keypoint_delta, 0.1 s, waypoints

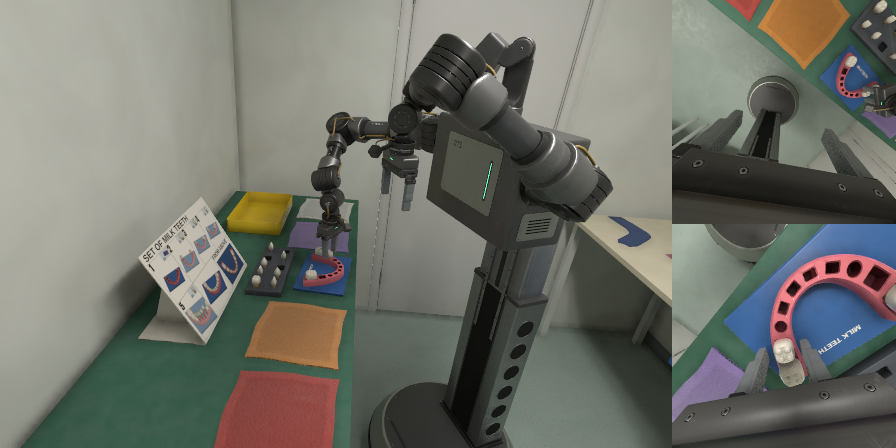R 15 728 1299, 0 100 0, -57 0 -82, 44. L 177 375 978, 0 100 0, -33 0 94, 110. Base. Camera 1588, 2 43 90, 100 -6 0

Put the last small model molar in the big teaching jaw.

R500482501500499499500499499 L500500500 B500500500
